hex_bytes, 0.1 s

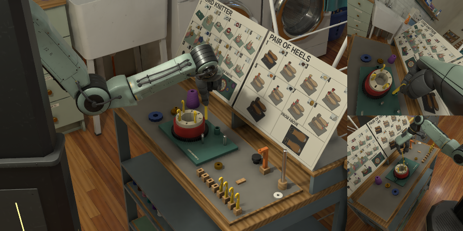R 62 1011 1577, 1 100 3, 22 -3 98, 0, tips 20 47 148, 22 66 150, 8 54 76, -14 52 67. Base. Camera 1202, -3 56 83, 100 5 0

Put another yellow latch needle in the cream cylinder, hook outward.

8548D28117F68185F7FFF800800800800800800800800800800800800800800800
